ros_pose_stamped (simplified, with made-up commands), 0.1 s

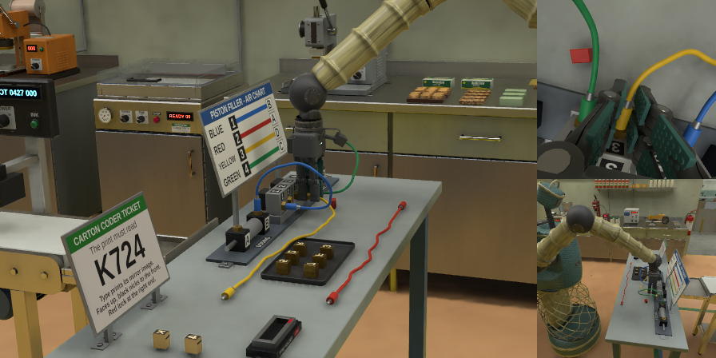R 803 -66 56, 0 0 -100, -13 99 0, 13. Camera -44 1609 617, 48 -84 -27, -87 -49 -3
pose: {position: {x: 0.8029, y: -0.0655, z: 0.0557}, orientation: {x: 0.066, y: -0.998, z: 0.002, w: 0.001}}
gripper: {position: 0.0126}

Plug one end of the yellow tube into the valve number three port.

pose: {position: {x: 0.8097, y: -0.0652, z: 0.0565}, orientation: {x: 0.065, y: -0.998, z: 0.002, w: -0.003}}
gripper: {position: 0.0003}
